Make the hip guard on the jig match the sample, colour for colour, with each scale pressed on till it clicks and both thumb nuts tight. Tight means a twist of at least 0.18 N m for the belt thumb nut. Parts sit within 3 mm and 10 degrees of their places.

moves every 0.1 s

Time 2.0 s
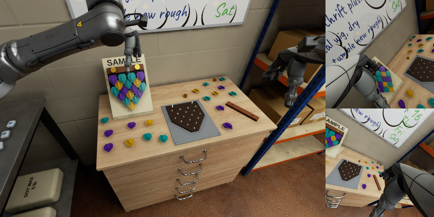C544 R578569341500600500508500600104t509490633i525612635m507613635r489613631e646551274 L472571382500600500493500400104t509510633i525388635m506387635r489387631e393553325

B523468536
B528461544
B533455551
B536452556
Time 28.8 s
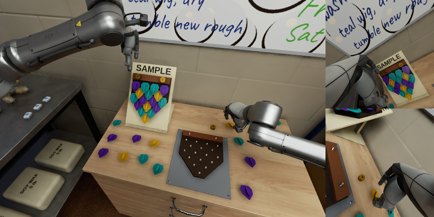C544 R580643375518596521460488591025t514522634i517579636m507547580r489544571e638589276 L472571381500600500493500400041t512490631i517412630m507453580r489456571e392553324

R552499515507474491500 Lt503490490i500509492
R552499515507474490500 Lt502490493i500510496
R552500516506474490500 Lt502490496i501510499
R550500515506476491500 Lt501492499i501510500
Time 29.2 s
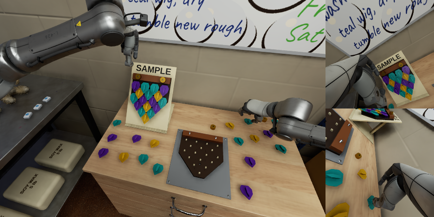C544 R603643384520590537426489566025t514522634i517579636m507547580r489544571e645572273 L472571381500600500493500400023t515477623i517424624m507453580r489456571e392553324

R538498511505483494500 Li501511500
R522497506503489496500 Lt501497500i501506500
R515498504502492497500 Lt501497500i501505500
R512500504501493497500 Lt501495500
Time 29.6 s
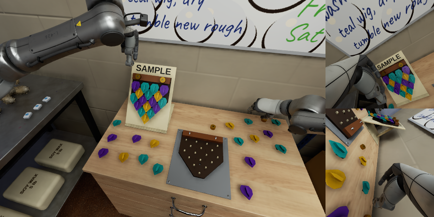C544 R613643387518587546415491552025t514522634i517579636m507547580r489544571e644555279 L472571381500600500493500400014t516473623i518432624m507453580r489456571e392553324

R515499504502493497500 Lt501495500
R518496504502494496500 Lt501495500
R523497505502491495500 Lt501495500
R533501509503484493500e481503526 Lt500497499i500504498m500500499
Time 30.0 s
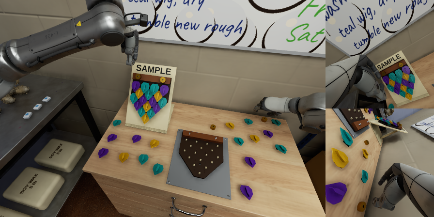C544 R623642391516584552408494539025t514522634i517579636m507547580r489544571e636542291 L472571381500600500493500400007t517467622i519433624m507453580r489456571e392553324

R536506510504482492500e486522522 Lt500499500i500501500m500499500
R526517505502486494500e492534513 Lt500499500
R514520502501492497500e494535509 Lm500500501
R506516499e497527504
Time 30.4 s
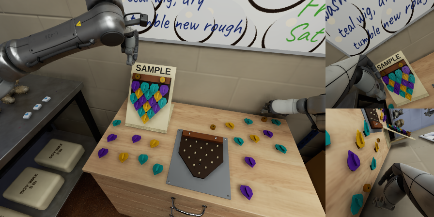C544 R632649394512581557402500521025t514522634i517579636m507547580r489544571e631552296 L472570381500600500493500400006t517465622i519434624m507453580r489456571e392553324

R500508499 Lt500499500
hold
hold
hold
hold
